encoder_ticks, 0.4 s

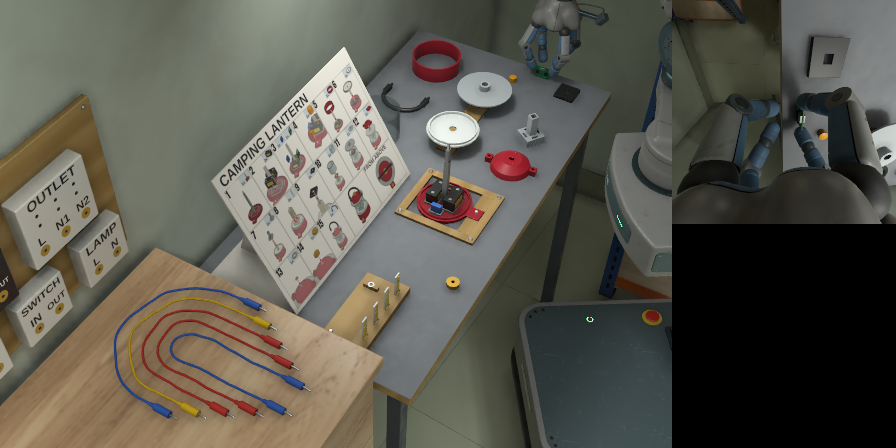R joints 107 -43 32 110 -10 42 -70, 207 -457 28, 8 12 -99, 97 20 11, 38, tips 0 -22 157, 36 0 158, 0 35 158, -22 0 158. Torso joints 576. Base. Camera 673 1286 1370, 1 -68 -73, -100 2 -3
3268,1557,2416,3299,1934,2521,1252,38,0,-22,157,36,0,158,0,35,158,-22,0,158,576,0,0,2048

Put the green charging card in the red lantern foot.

3268,1558,2412,3299,1933,2525,1253,22,0,-22,157,29,0,156,0,27,156,-23,0,158,576,0,0,2048
